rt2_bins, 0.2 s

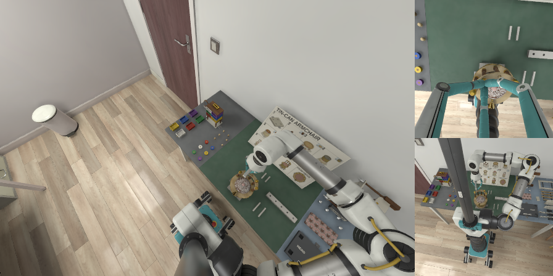R 391 44 1011, 1 1 -100, -44 -90 -1, 0, tips 0 -3 199, 4 4 200, -5 4 200. Base. Camera 111 42 1774, 30 33 -89, 74 -68 0

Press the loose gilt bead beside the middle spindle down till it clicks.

0 127 128 127 128 128 128 255 128 128 128 128 128 128 128 128 128 128 128 128
